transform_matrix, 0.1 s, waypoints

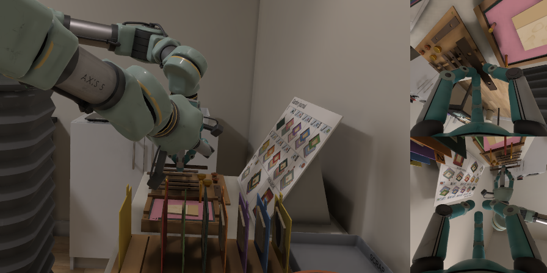R 490 -141 1027, 42 85 -32, -67 53 52, 17, tips 0 -17 147, 14 9 147, -14 8 146. L 486 124 914, 2 31 -95, -8 -95 -32, 11, tips 0 18 146, 6 -10 144, -6 -10 144. Base. Camera 414 -905 1168, 12 98 -18, 99 -11 6
right matrix: -0.615 -0.667 0.421 0.490 0.008 0.528 0.849 -0.141 -0.789 0.525 -0.320 1.027; gripper: 0.017; thumb: 0.000 -0.017 0.147; index: 0.014 0.009 0.147; middle: -0.014 0.008 0.146
left matrix: 0.997 -0.080 0.024 0.486 -0.083 -0.946 0.314 0.124 -0.002 -0.315 -0.949 0.914; gripper: 0.011; thumb: 0.000 0.018 0.146; index: 0.006 -0.010 0.144; middle: -0.006 -0.010 0.144
base: 0.000 0.000 0.000

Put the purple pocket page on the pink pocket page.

right matrix: -0.559 -0.748 0.358 0.502 -0.110 0.495 0.862 -0.164 -0.822 0.442 -0.359 1.024; index: 0.013 0.008 0.146; middle: -0.013 0.009 0.146
left matrix: 0.997 -0.079 0.025 0.488 -0.083 -0.951 0.297 0.113 0.000 -0.298 -0.955 0.914; gripper: 0.000; thumb: 0.000 0.008 0.142; index: 0.004 -0.002 0.141; middle: -0.004 -0.002 0.141
base: 0.000 0.000 0.001
